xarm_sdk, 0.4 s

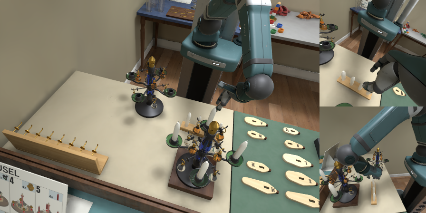R 447 195 218, 14 -29 -95, -99 -10 -11, 20, tips 15 22 124, 15 71 125, 6 43 74. Base. Camera 1057 202 785, -63 -26 -73, -46 88 8
arm.set_servo_cartesian([446.8, 195.1, 218.0, -173.4, -17.3, -86.1])
arm.set_gripper_position(177)
arm.move_thumb(15.3, 22.3, 124.2)
arm.move_index(15.5, 71.3, 125.2)
arm.move_middle(5.8, 43.3, 74.0)
base.move(0.0, 0.0, 0.0)

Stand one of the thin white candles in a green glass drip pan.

arm.set_servo_cartesian([429.0, 246.7, 148.9, -178.7, -19.4, -77.0])
arm.move_thumb(15.4, 22.0, 124.2)
arm.move_index(15.3, 71.6, 125.2)
arm.move_middle(6.3, 43.5, 74.3)
base.move(-0.1, 0.0, 0.0)
